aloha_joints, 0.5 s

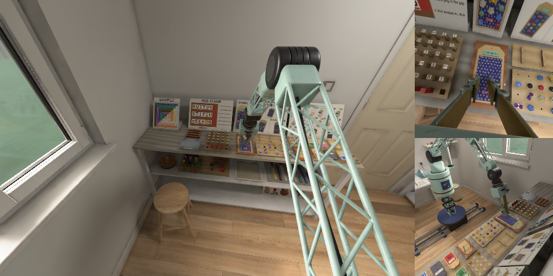R joints -5 58 81 -5 18 9, 1075 74 65, 39 0 -92, 1 -100 0, 26. Torso joints 176. Base. Camera 66 222 821, 80 11 -59, 14 -99 0
[-0.080, 1.021, 1.414, -0.094, 0.310, 0.150, 0.15, 0.176, 0.000, 0.000, 0.000]

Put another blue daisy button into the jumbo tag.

[0.048, 1.056, 1.318, 0.137, 0.373, -0.244, 0.15, 0.176, 0.000, 0.000, 0.000]
